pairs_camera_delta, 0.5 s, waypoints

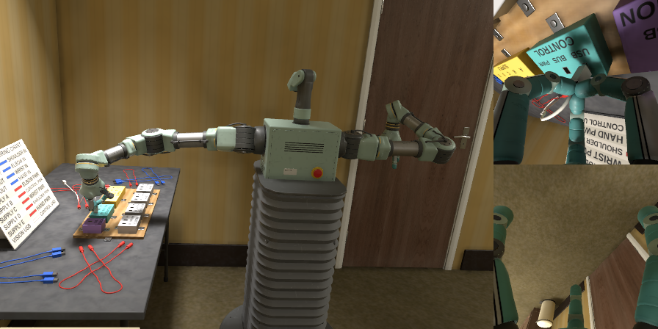R 651 -16 1843, -7 96 27, -9 -28 96, 142, tips 0 -82 147, 71 41 147, -71 41 147. L -609 162 1596, -15 69 71, 5 72 -69, 1, tips 0 7 130, 8 -3 133, -9 -3 133. Base. Camera 719, 7 -96 -27

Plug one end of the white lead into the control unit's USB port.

R: position x=+0 y=+0 z=+1 rotation rx=-0.1 ry=+0.0 rz=-0.1 | L: position x=+1 y=+4 z=+1 rotation rx=-29.2 ry=-0.6 rz=-5.3 grip=-1 thumb thumb_x=+0 thumb_y=-3 thumb_z=-1 index index_x=-11 index_y=+5 index_z=-7 middle middle_x=+11 middle_y=+5 middle_z=-7 | base forward=+0 left=+0 turn_left=+0.0
